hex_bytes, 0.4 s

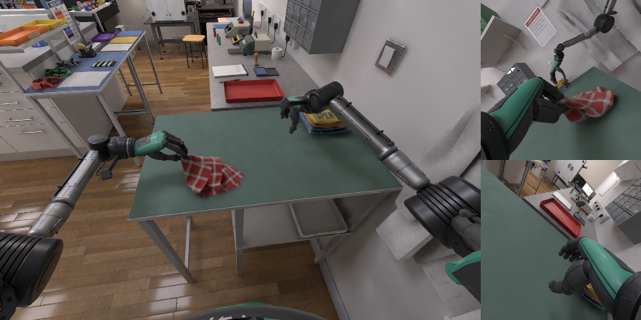R 175 417 585, -3 99 17, -22 -17 96, 59, tips 15 10 124, 21 84 125, 4 84 125, -13 84 121, -28 87 109. L -185 446 434, 67 72 15, -71 69 -15, 0, tips 16 -47 121, 22 -57 125, 4 -54 125, -13 -51 122, -27 -52 109. Base. Head -8 45. Camera 1423, 0 73 69, 100 0 0

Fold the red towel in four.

80080080080080080060B80080080080080080080080080080080080080080080079CA2077D8588077EEFFF800800800800800800800800800800800800800800800800800800800800
